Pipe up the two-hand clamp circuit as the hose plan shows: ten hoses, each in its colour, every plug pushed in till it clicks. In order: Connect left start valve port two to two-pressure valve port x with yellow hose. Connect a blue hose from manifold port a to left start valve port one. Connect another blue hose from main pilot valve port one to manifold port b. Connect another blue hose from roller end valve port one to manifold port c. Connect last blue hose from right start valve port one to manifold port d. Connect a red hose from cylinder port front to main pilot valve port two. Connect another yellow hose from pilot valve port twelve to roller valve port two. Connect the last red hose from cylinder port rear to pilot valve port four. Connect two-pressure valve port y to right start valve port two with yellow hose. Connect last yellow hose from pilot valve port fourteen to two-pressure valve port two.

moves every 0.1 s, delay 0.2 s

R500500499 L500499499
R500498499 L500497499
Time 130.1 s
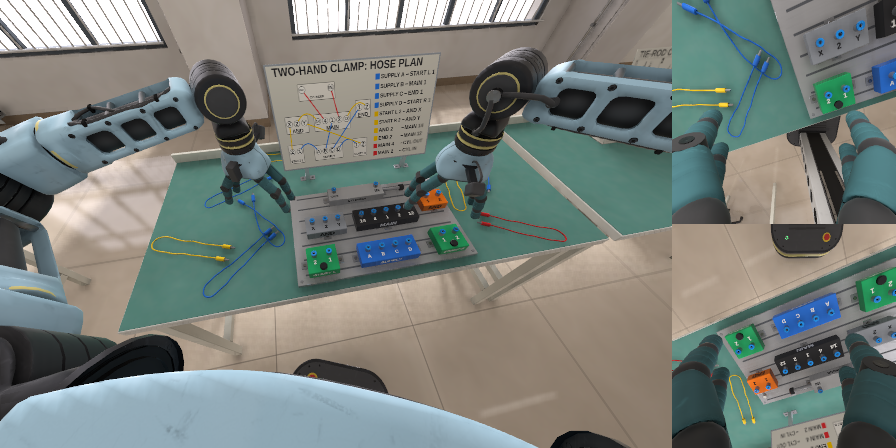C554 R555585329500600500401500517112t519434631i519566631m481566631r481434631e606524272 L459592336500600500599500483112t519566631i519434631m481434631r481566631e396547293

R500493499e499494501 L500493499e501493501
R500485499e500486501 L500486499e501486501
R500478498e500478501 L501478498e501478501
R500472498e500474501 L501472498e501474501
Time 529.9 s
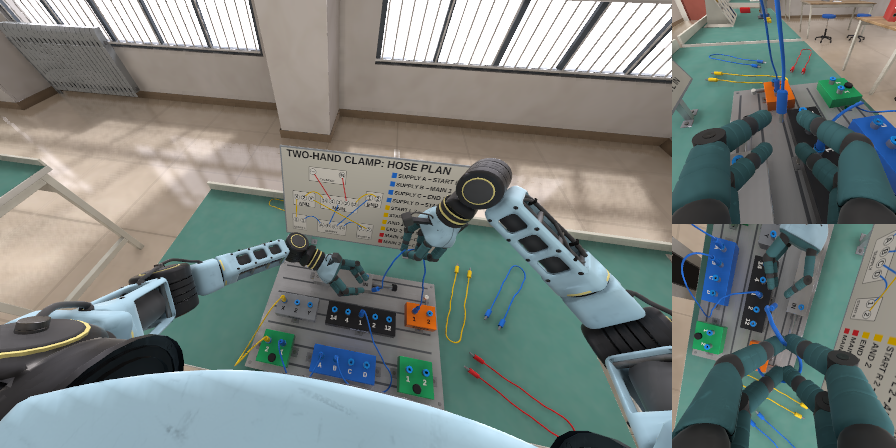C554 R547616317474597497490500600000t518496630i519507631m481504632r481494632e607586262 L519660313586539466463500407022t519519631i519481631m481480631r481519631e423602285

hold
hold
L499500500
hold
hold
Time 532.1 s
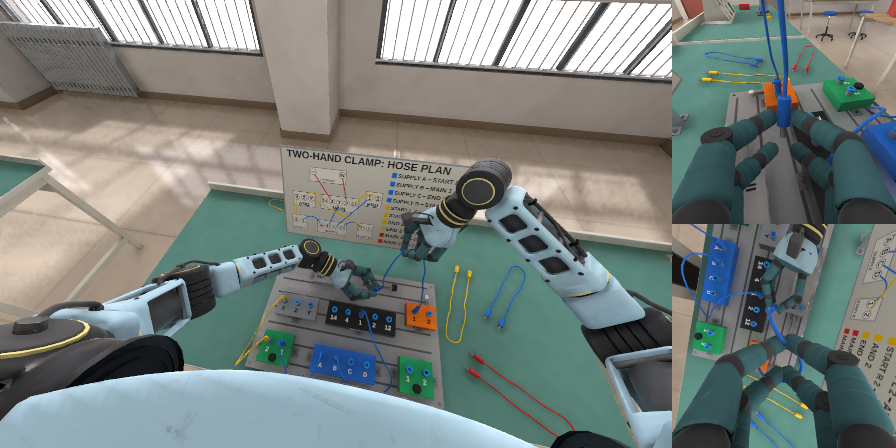C554 R547616317474597497490500600000t518496630i519507631m481504632r481494632e607586262 L527665311586540467464500407009t519512632i519486633m481490631r481512631e430604285

Lm500506500r500495500
Lt500500499r500495500
Lt500494498i500508497m500506497r500495498
Lt500487495i500519492m500516491r500485492
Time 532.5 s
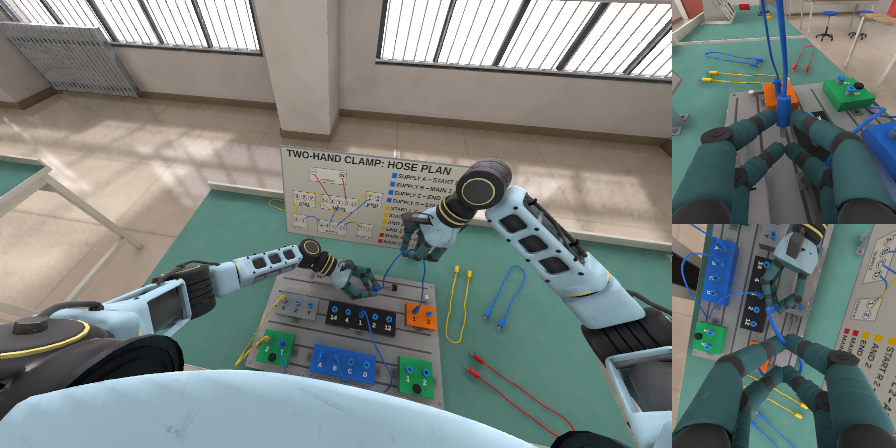C554 R547616317474597497490500600000t518496630i519507631m481504632r481494632e607586262 L527665311586540467464500407011t519513632i519486632m481494632r481508632e430604285

Lt500481491i500528486m500525484r500476485
Lt500481490i500530483m500526482r500474483
Lt500481490i500530483
hold
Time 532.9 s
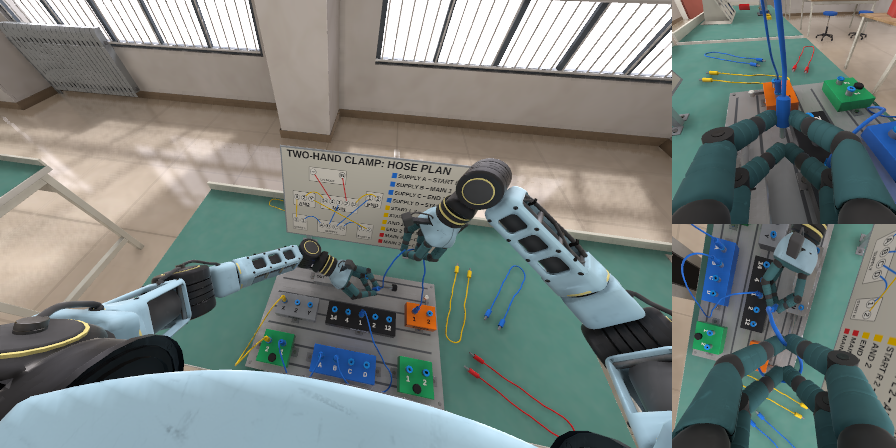C554 R547616317474597497490500600000t518496630i519507631m481504632r481494632e607586262 L527665311586540467464500407006t519510631i519488631m481496631r481506630e430604285

hold
Rt501514493i500478487m500476485r500523486 Lm500525483
Rt501501498i500492495m500492493r500508494
Rt501487500i500508499m500511498r500491498
Rt500482501i500515500m500518499r500485500
Rt500482501i500517501
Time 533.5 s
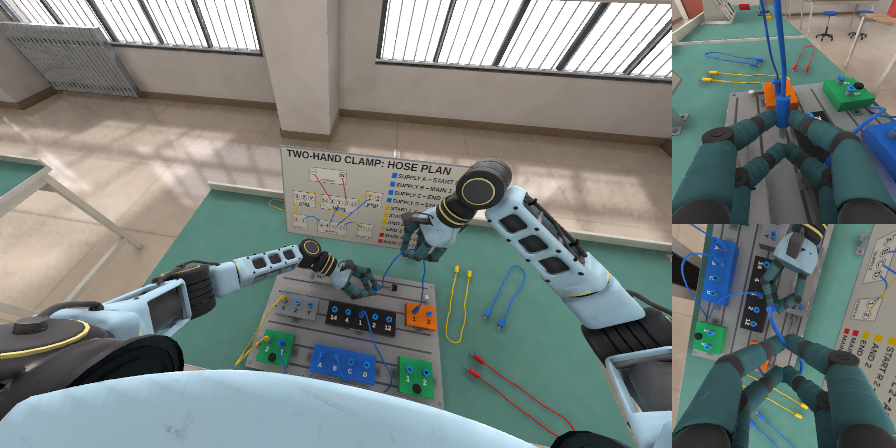C554 R547616317474597497490500600003t519490630i519509630m481507631r481491630e607586262 L527665311586540467464500407006t519510631i519488631m481496630r481506630e430604285

Rt500491501i500511501r500490501
Rt500498500i500504500
hold
R500494499 L500494499
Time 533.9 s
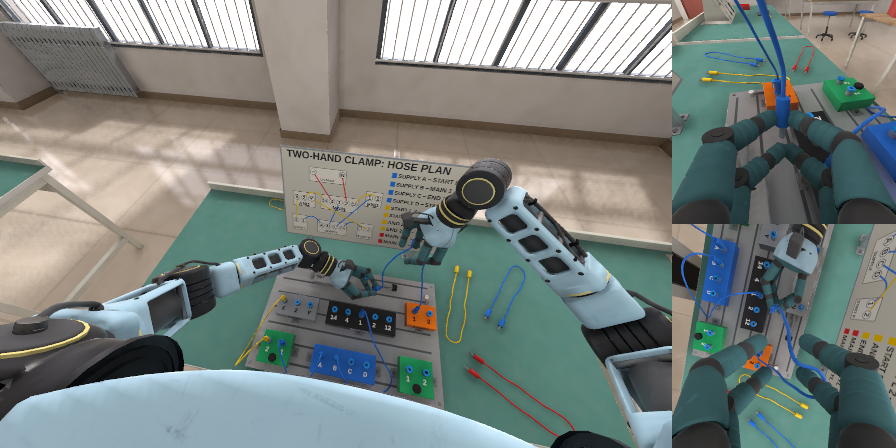C554 R547616317474597497490500600029t519477631i519522631m481521631r481479631e607586262 L527665311586540467464500407006t519510631i519488631m481496630r481506630e430604285

R500485499 L499485499500499501500
R497480498500502506500t500505500i500495500m500495500r500506500e505493501 L499470500501498503500
R491481497499506517500e508498491 L498453501502497506500
R486490497499509527500t500505500m500495500 L496443503505495513500
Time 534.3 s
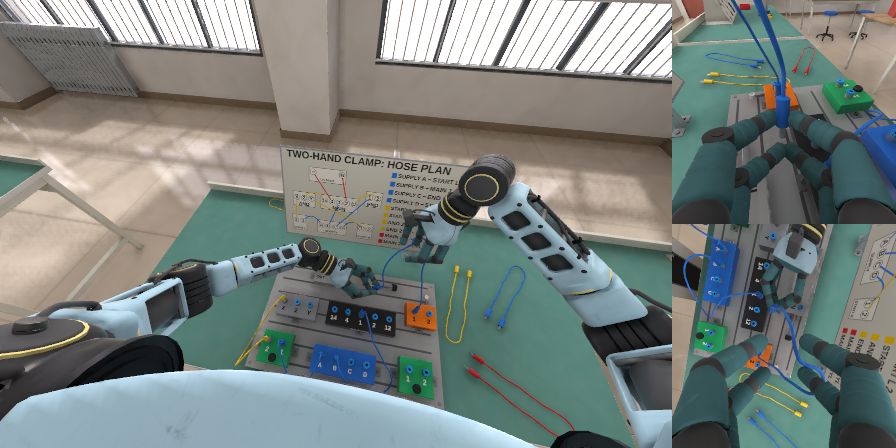C554 R547612317472596497491500600027t519479631i519521631m481521631r481479631e608585263 L527660311585541468465500406006t519510631i519488631m481496630r481506630e426602286

R485502496500511533500t500501499m500498499r500502499 L493441505507491523500
R486511496501511531500t500508497i500489496m500488496r500511496 L491448506508487531500
R490512497502510525500t500502500i500498500m500498500r500501500 L491458509508484534500
R493509497501507517500t500506499i500490497m500490497r500510497 L491470511507485531500e511456530
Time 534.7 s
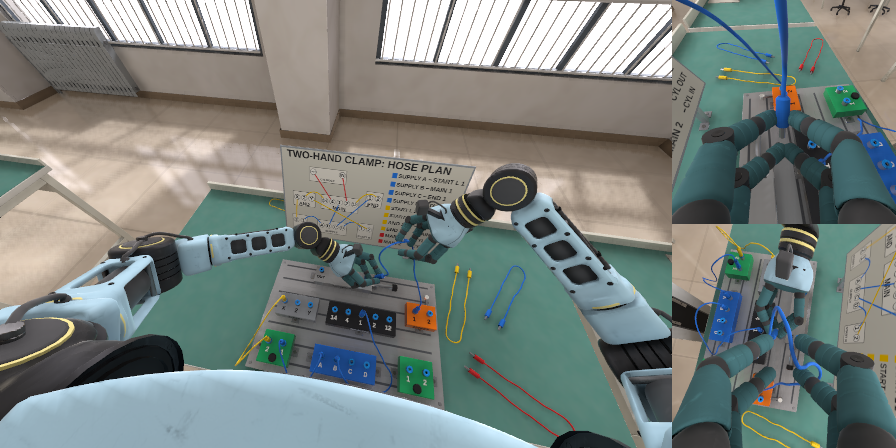C554 R541611316441581502503500600016t519484630i519516631m481515630r481485630e612589252 L525641313574564480474499403006t519510631i519488631m481496630r481506630e416586297

Rt500511496i500483492m500483492r500518492 L493480510505488525500
R498502499t500498501i500503501m500503501r500496501 L495488507503492517500
Rm500508503
Ri500510504r500491503 L498498501
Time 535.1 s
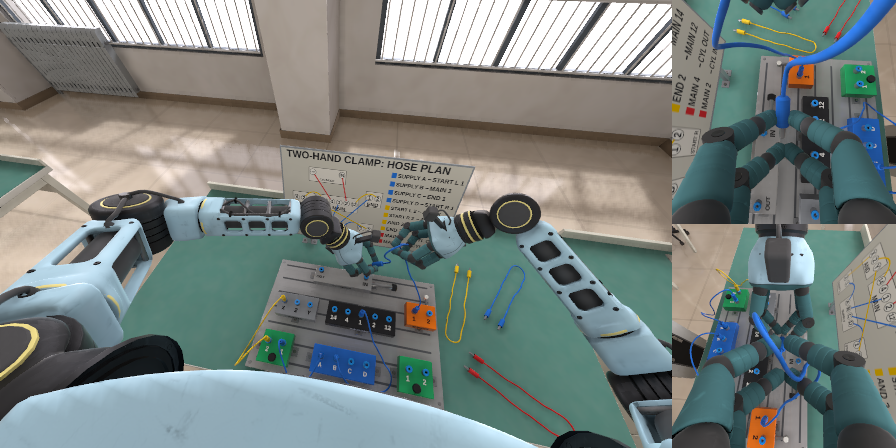C554 R539613316430571506509500600000t519492628i519505627m481507628r481494628e612592246 L522633317552585495490500400006t519510631i519487631m481496630r481506630e419574305

hold
hold
hold
hold
hold
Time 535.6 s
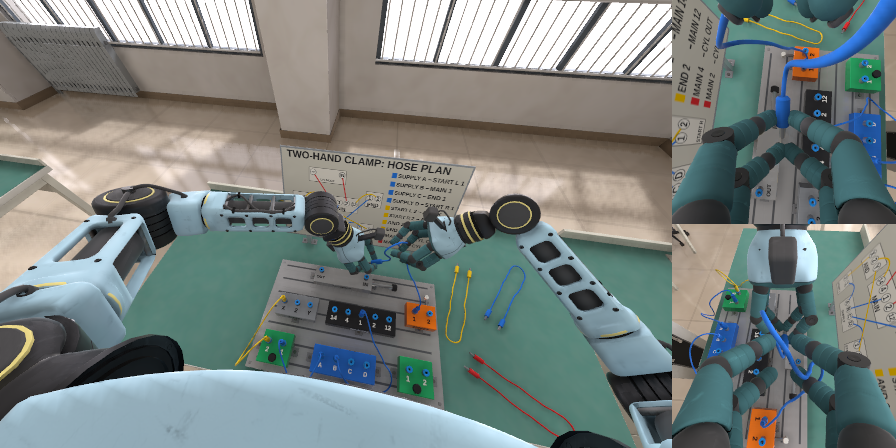C554 R539613316430571506509500600014t519485631i519515631m481515631r481485631e612592246 L522633317550587496492500400006t519510631i519487631m481496630r481506630e420573306

R498500499
hold
R498499498
hold
hold
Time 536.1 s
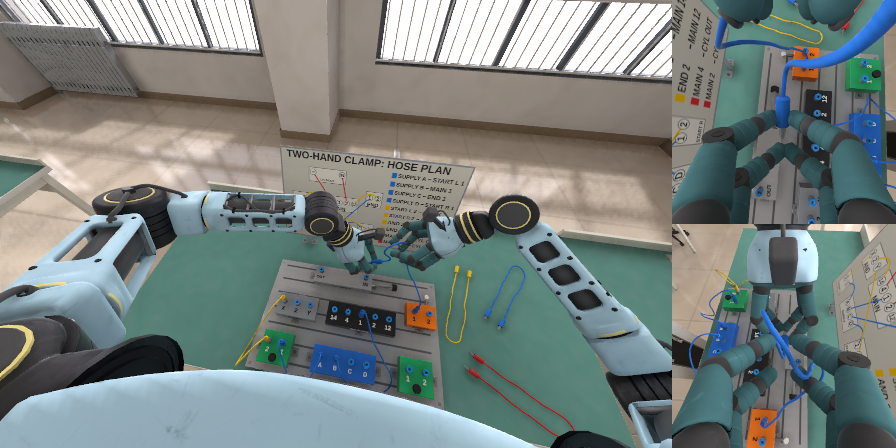C554 R539613316430571506509500600014t519485631i519515631m481515631r481485631e612592246 L522633317550587495491500400006t519510631i519487631m481496630r481506630e420573306

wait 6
Lt500482491i500531482
hold
R499501499
R496505499
R492511500
R487517500501501501500
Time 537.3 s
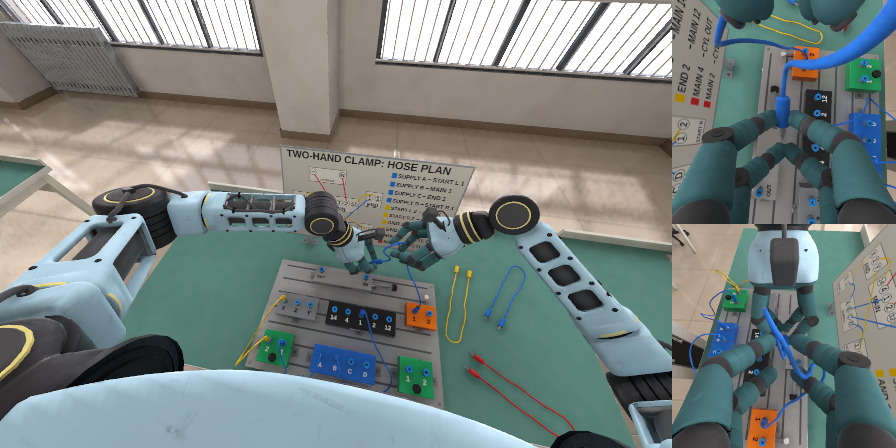C554 R538614316430571506509500600014t519485631i519515631m481515631r481485631e611593246 L522633317550587495491500400006t519510631i519488631m481496630r481506630e420573306

R484520501
R486518500
R488514499500501500500
R490511499
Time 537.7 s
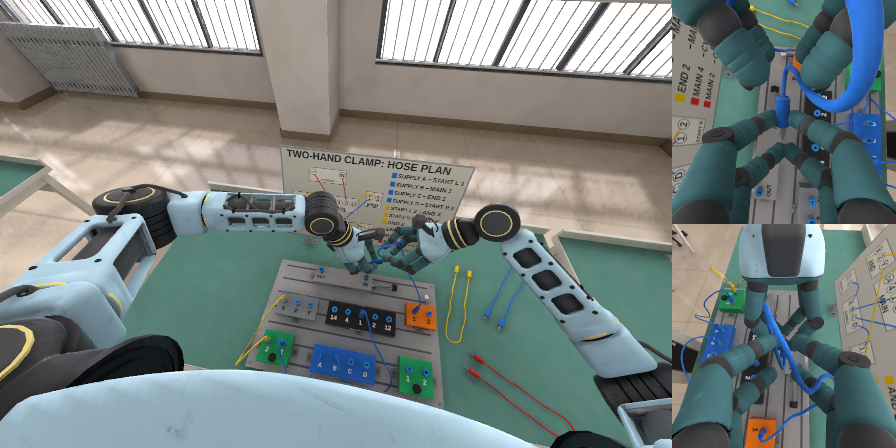C554 R534620316429570507510500600014t519485631i519515631m481515631r481485631e609596246 L522633317550587495491500400006t519510631i519488631m481496630r481506630e420573306

R491509499
R494506500
hold
R499500499
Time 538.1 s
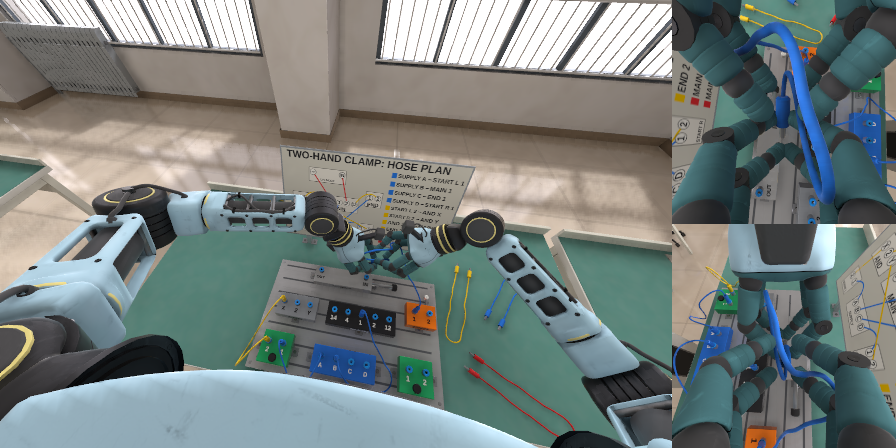C554 R531624316429570507510500599014t519485631i519515631m481515631r481485631e607597246 L522633317550587495491500400006t519510631i519488631m481496630r481506630e420573306

Rt500505500i500496500m500495500r500504500
hold
Rt500505500i500496500r500504500
Rt500505500i500496500m500495500r500504500
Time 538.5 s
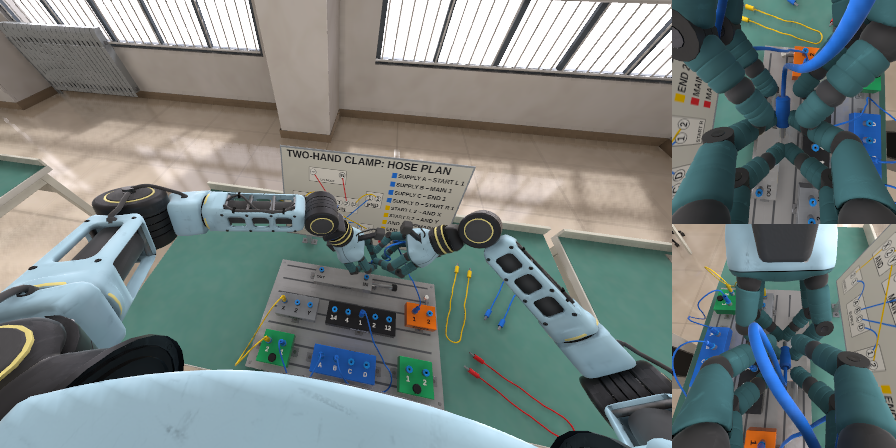C554 R530624316429570507510500599008t519488631i519513631m481512631r481487631e607597246 L522633317550587495491500400006t519510631i519488631m481496630r481506630e420573306

Rt500505500i500496500m500495500r500504500
Rt500505500i500496500m500495500r500504500
Rt500505500i500496500m500494500r500505500
Rt500505500i500496500m500493499r500505500
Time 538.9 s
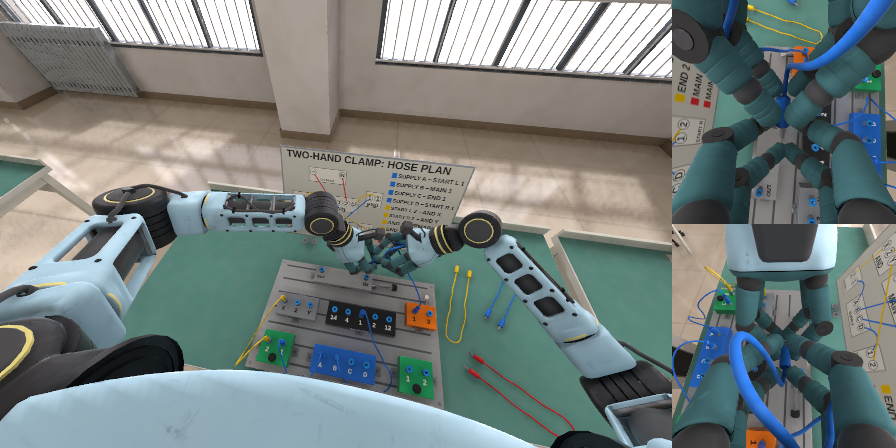C554 R531624316429570507510500599000t519494631i519509631m481509632r481491631e607597246 L522633317550587495491500400006t519510631i519488631m481496630r481506630e420573306

Rt500506500i500495500m500492499r500506500
Rt500505499i500494499m500497498r500508499
Ri500492499r500503498
Rt500505498i500495498m500493497r500506497
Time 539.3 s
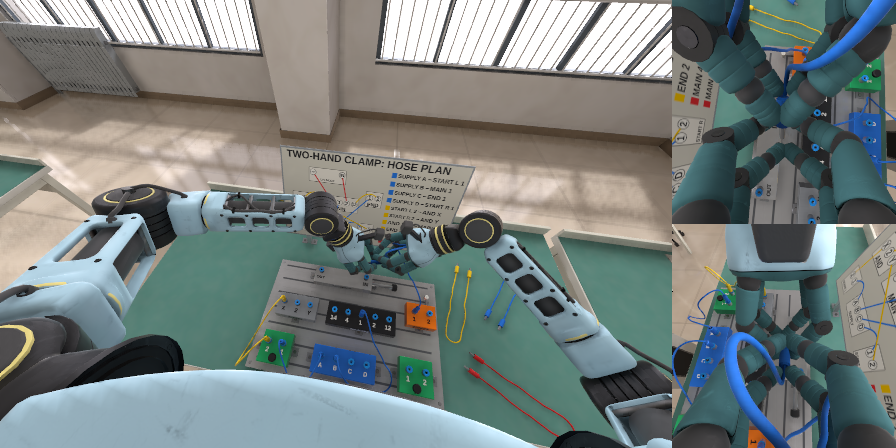C554 R531624316429570507510500599000t519496633i519509633m481508633r481491633e607597246 L521633317550587495491500400006t519510631i519488631m481496630r481506630e420573306

Rt500517490i500476486m500473486r500524486
Rt500529480i500460469m500458469r500540470
Rt500535471i500453454m500451453r500548454
Rt500534472 Lt500487494i500524487m500520488r500480489
Rm500454454r500546455 Lt500495499i500509497m500507497r500493497
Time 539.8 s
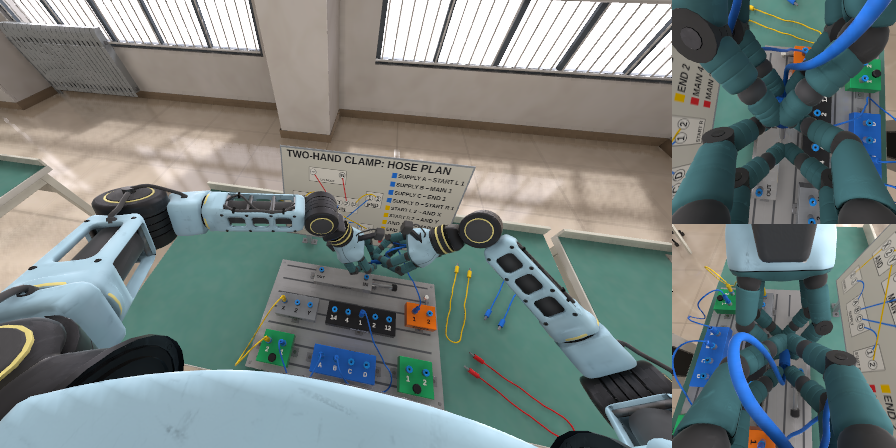C554 R531624316429570507510500599000t519498631i519507632m481506632r481494632e607597246 L522633317550587495491500400006t519510631i519488631m481496630r481506630e420573306

Rt500533473 Lt500501500i500499500m500499500r500501500
Rt500532474i500454455m500454455r500545456 Lt500503500i500497500m500497500r500503500
Rt500530477i500456461m500457461r500542462 Lt500504500i500495500m500495500r500505500
Rt500527481i500460467m500460468r500539468 Lt500509499i500492499m500488500r500510500
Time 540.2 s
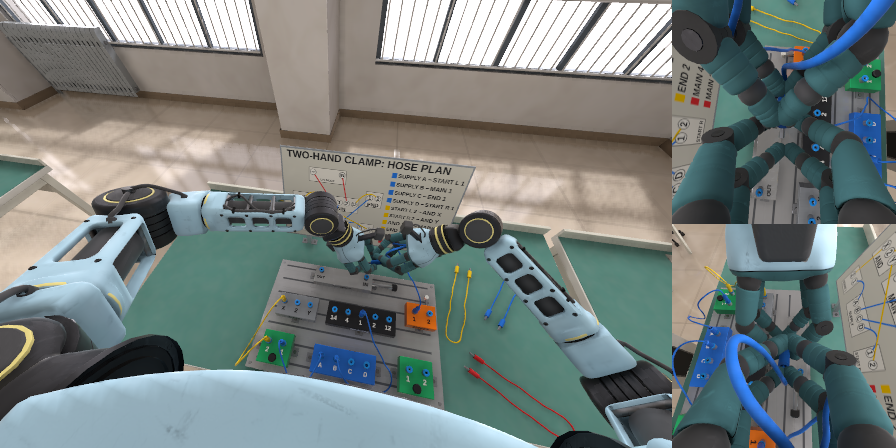C554 R531624316429570507510500599000t519499631i519507632m481505632r481494632e607597246 L522633317550586495491500400012t518513631i519485632m481493631r481509631e420573306

Rt500524484i500463472m500463473r500536473 Lt500507500
Rt500525483i500462471m500463471r500537472 Lt500504500i500498499m500491500r500507500
Ri500461470m500462470r500538471 Li500501500
Rt500526482i500461469m500461469r500538470 Lt500499500r500502500
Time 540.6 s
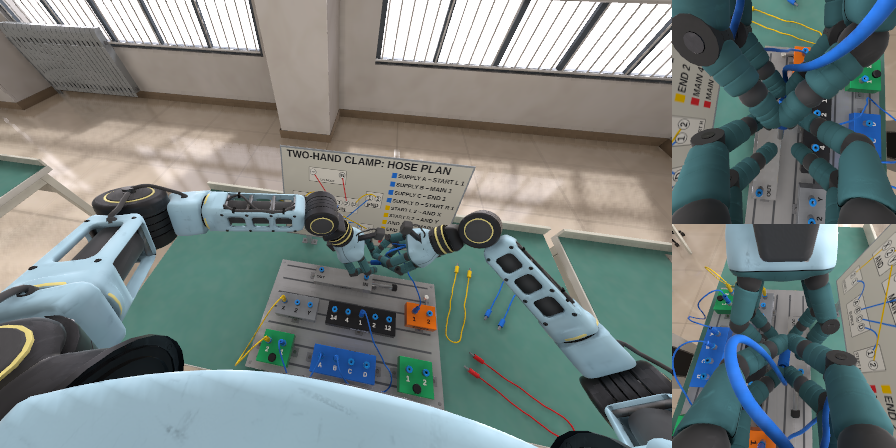C554 R530624316429570507510500599000t519499631i519508632m481506632r481494632e607597246 L522633317550587495491500400025t518520631i519479631m481483631r481517631e420573306

Rt500527481i500460468m500460468r500539469 L498499499
Ri500459467m500460467r500540468 L492494499
Rt500528480i500458466m500459466r500540467 L482489500500501500500
Rt500528479i500458464m500458464r500541465 L466488498500505496500
R499500498500501499500t500529478i500457463m500458463r500542464 L450492494499510491500
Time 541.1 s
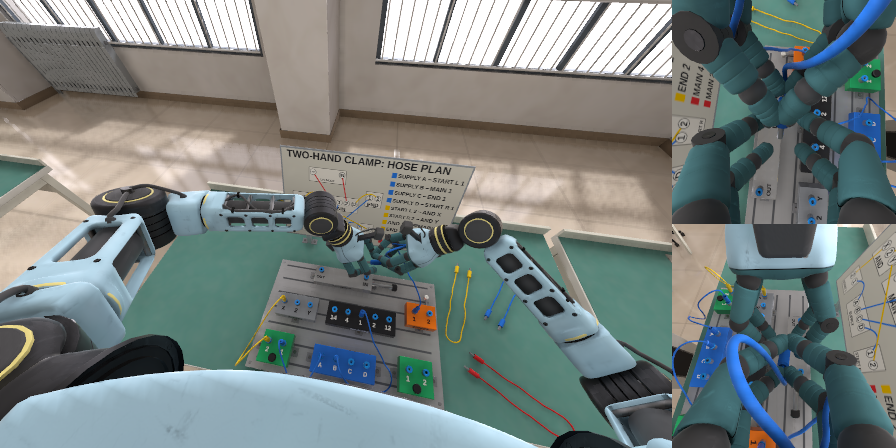C554 R530624316429570507510500599000t519499631i519508632m481506632r481494632e607597246 L519631317550587495491500400022t518519631i519481631m481481631r481519631e417572305

R496501495500504496500i500456462m500457462r500542463 L434499489497517486500
R493503490499509492500t500530477i500456460m500456460r500543461 L424505485495521483500
R489507482497517487500t500531476i500455459m500456459r500544460 L419509484493524481500
R487510477494524482500i500455458m500455458r500544459 L419511485492525481500
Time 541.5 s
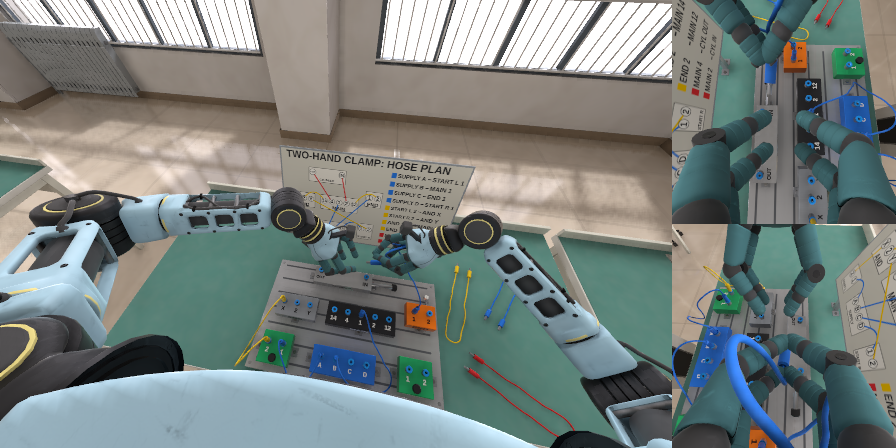C554 R530625316431572509513500599000t519499631i519508632m481505632r481494632e607597245 L502629314558580486477500403022t518519631i519481631m481481631r481519631e397569291

R484513472491530478500t500532475i500454457m500455457r500545458 L425510486491524482500
R483514470488535476500t500532474i500454455m500454455r500545456 L433508488491521483500
R483515469485538476500i500453454m500454454r500545455 L448506491492516487500
R484516468483539477500 L463504494494512491500
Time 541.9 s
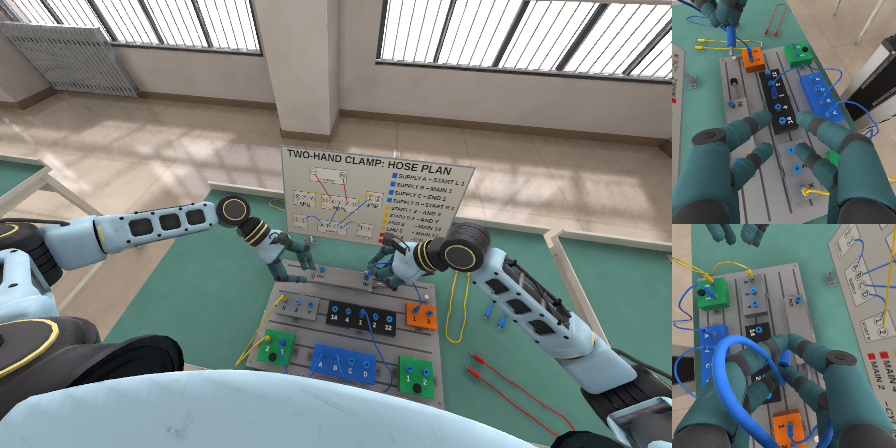C554 R526629308455587520542501591000t518499631i519508632m481505632r481494632e604600247 L474633309567564461450500413022t518519631i519481631m481481631r481519631e388567279

R484518466480540480500 L480503496496507495500
R485519463478540483500e455516518 L492501497498504498500
R486521460476540486500e468506518 Le502499504
R488523458476540489500e478503512
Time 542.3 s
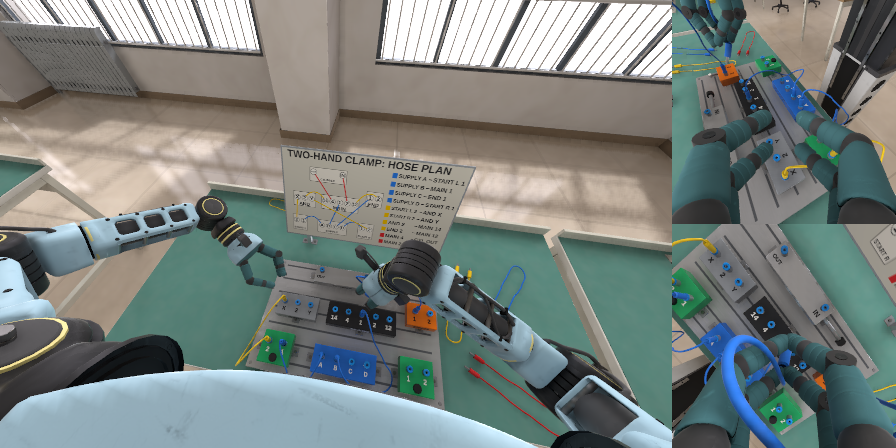C554 R521637294492599510584501554000t518499631i519508632m481505632r481494632e588608252 L462634306568553449439501421022t518519631i519481631m481481631r481519631e388568278

R490527458476540493500e482509494
R490531458477539497500e484515477
R491537463481531499500e490515470
R493541471487523500500
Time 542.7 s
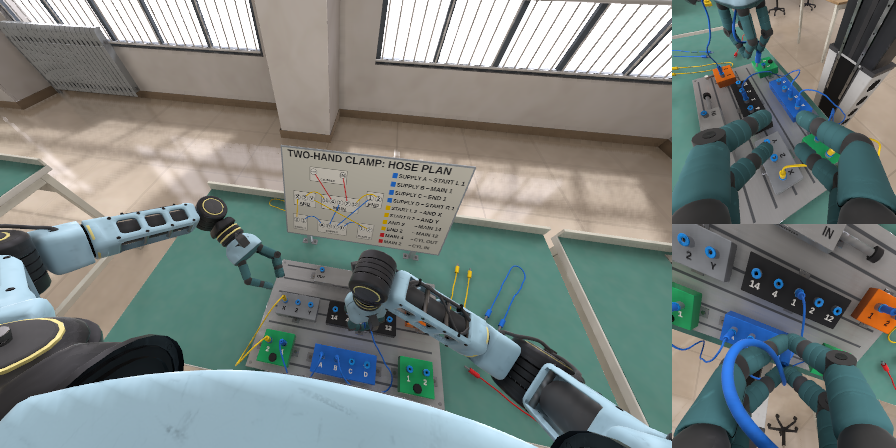C554 R517645281501599486599500512000t518499631i519508632m481505632r481494632e581611251 L462634306567553448439500421022t518519631i519481631m481481631r481519631e388567279

R497538481492513500500
R499530488496507501500
R500517494498503501500
hold
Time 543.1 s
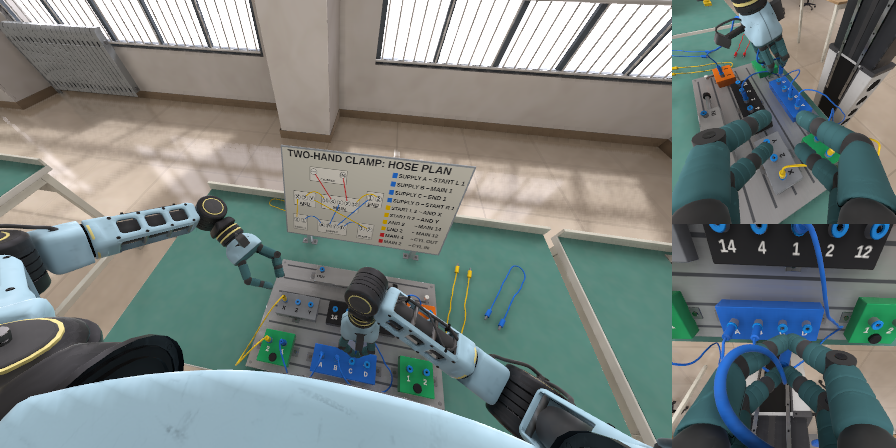C554 R515659271496595470599499486000t518499631i519508632m481505632r481494632e579614244 L462634306567553448439500421022t518519631i519481631m481481631r481519631e388567279

hold
hold
hold
hold
R502500499
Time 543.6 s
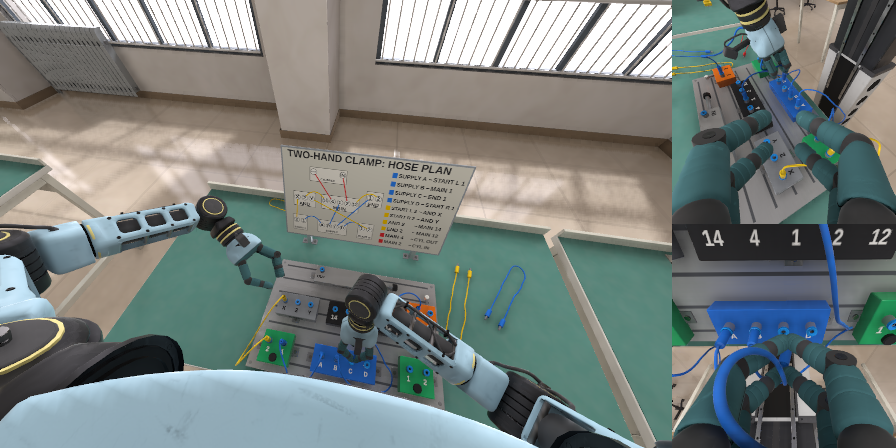C554 R514662270495595469599500484000t518499631i519508632m481505632r481494632e579615243 L462634306567553448439500421022t518519631i519481631m481481631r481519631e388567279

L501500498
hold
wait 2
R498505500501500500500 L501499499
R495511501
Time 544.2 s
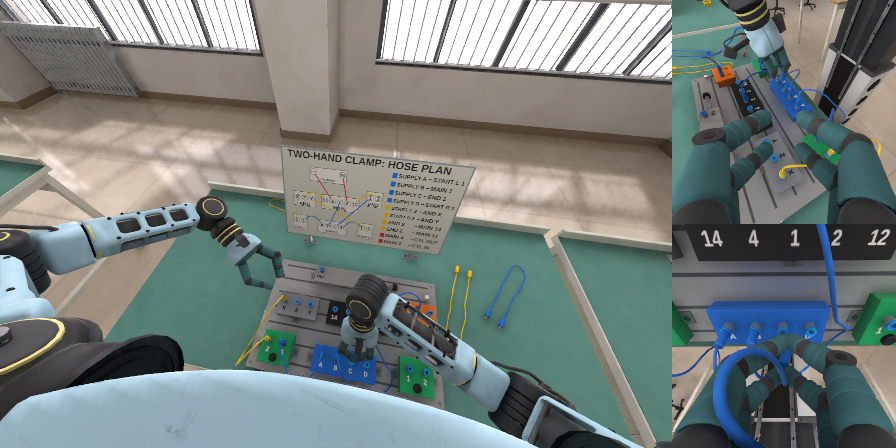C554 R515662270495595469599500484000t518499631i519508632m481505632r481494632e579614242 L462634306567553448439500421022t518519631i519481631m481481631r481519631e388567279

R495513500501500500500
R497511500
R500507499
R503506499
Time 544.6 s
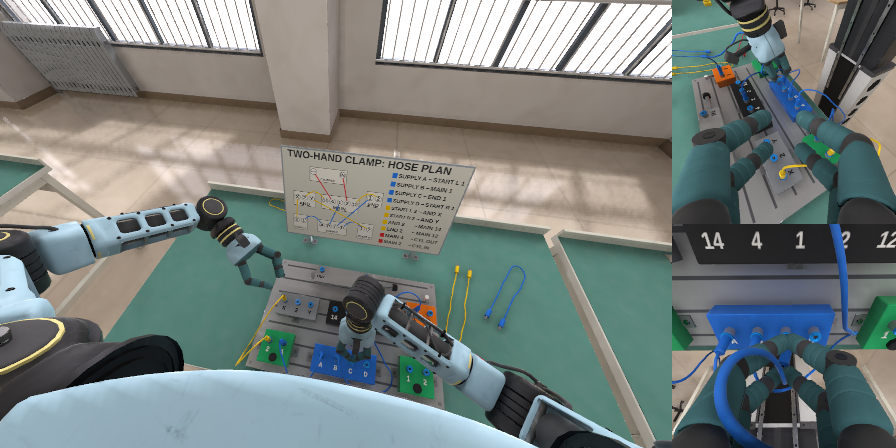C554 R513666271495595470599500484000t518499631i519508632m481505632r481494632e578615242 L462634306567553448439500421022t518519631i519481631m481481631r481519631e388567279

hold
Rt500531476i500455459m500457459r500544460
Rt500528480i500458465m500460466r500541466
Rt500525483i500462471m500463471r500537472
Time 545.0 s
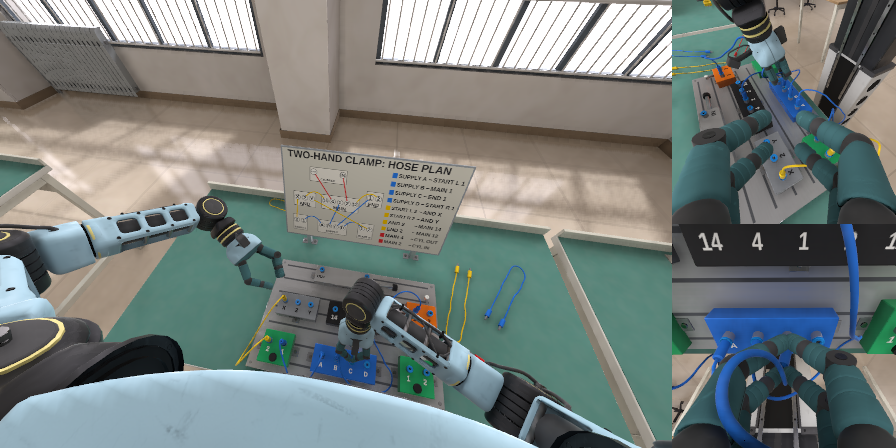C554 R513667271495595470599500484000t518499631i519508632m481505632r481494632e578615242 L462634306567553448439501421022t518519631i519481631m481481631r481519631e388567279

Rt500521487i500467477m500468478r500532478
R502502498t500518490i500472482m500473483r500528483
Rt500514493i500477487m500478488r500522488
Rt500510495i500483491m500484492r500516492
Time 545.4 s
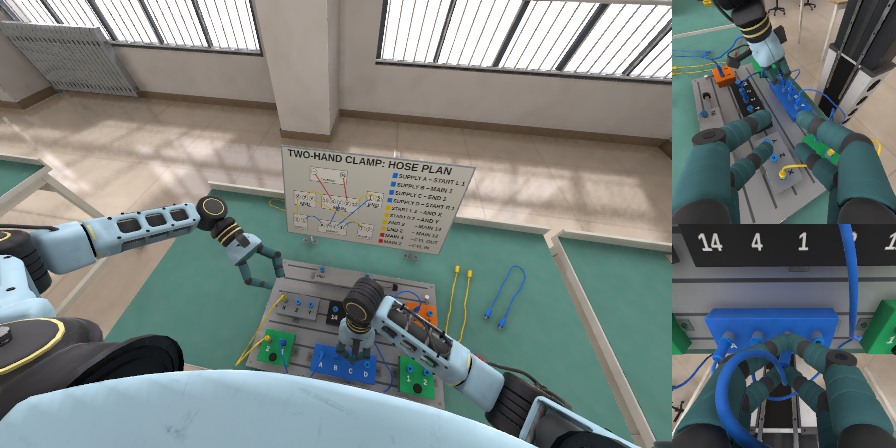C554 R513667271495595470599500484000t518499631i519508633m481505632r481494632e578615242 L462634306567553448439500421022t518519631i519481631m481481631r481519631e388567279

Rt500507497i500488495m500489495r500511495
R501501499
R502499499
R502497499
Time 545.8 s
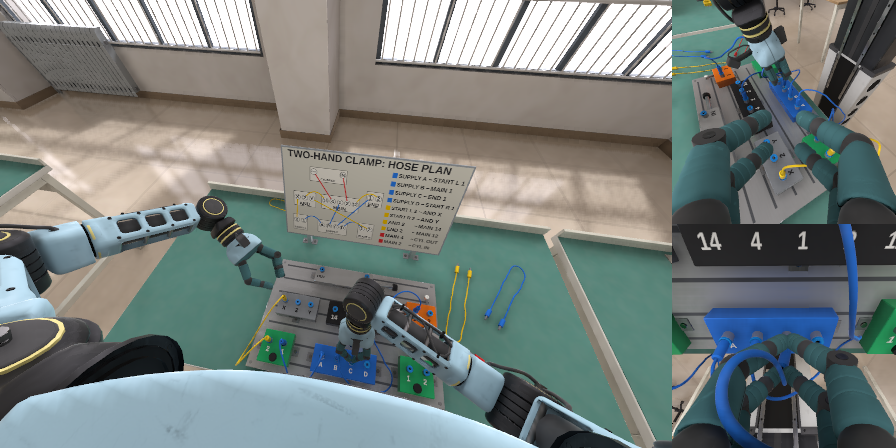C554 R513667271495595470599500484000t518498632i519509633m481505632r481492632e578615242 L462634306567553448439500421022t518519631i519481631m481481631r481519631e388567279

R501495499t500508496i500486493m500488494r500513494
R501495498t500509496i500485493m500487494r500514494
Rt500510495i500484492m500485493r500516493
Rt500511495i500483492m500484492r500517492
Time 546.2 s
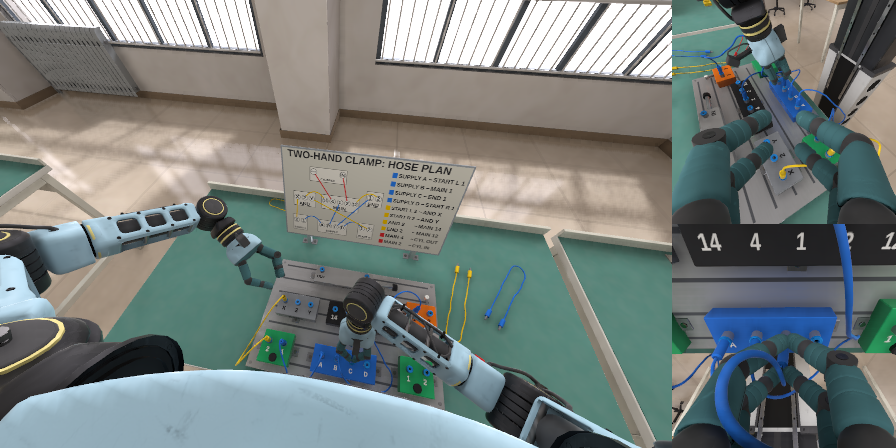C554 R513666271495595470599500484000t518498632i519509633m481506632r481493632e578615242 L462634306567553448439500421022t518519631i519481631m481481631r481519631e388567279

Rt500512494i500481491m500483491r500518491
Ri500480490m500481490r500519490
Rt500513493i500479489m500480489r500520489
R501500499i500478488m500479488r500522488
